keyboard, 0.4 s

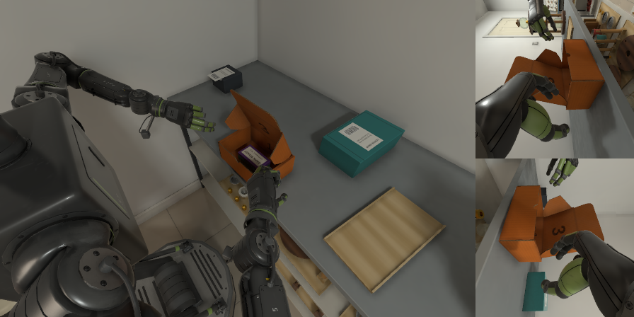R 67 486 320, 62 56 55, -46 -31 83, 49, tips 15 15 124, 24 80 125, 7 78 125, -10 40 66, -22 39 59. L -145 489 590, 74 57 37, -59 27 76, 57, tips 15 -11 124, 24 -83 125, 6 -83 126, -10 -40 66, -22 -39 60. Base. Camera 1428, -5 75 65, 100 7 0

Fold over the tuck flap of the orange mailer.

R> a7 r34 w19 i2 e4 j11 x11 thumb 0 -1 0 index 0 -4 0 L> d11 r4 w14 k9 q3 j6
